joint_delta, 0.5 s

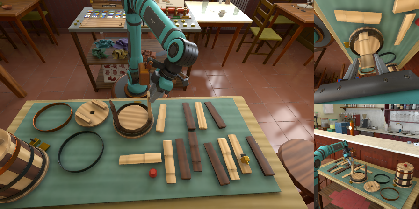R joints -42 4 92 -27 92 107, 585 333 196, 21 -43 -88, 89 45 0, 46. Base. Camera 1003 485 661, -62 -18 -76, -32 95 3

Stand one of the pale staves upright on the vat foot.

R501499501503497500464 B500500500
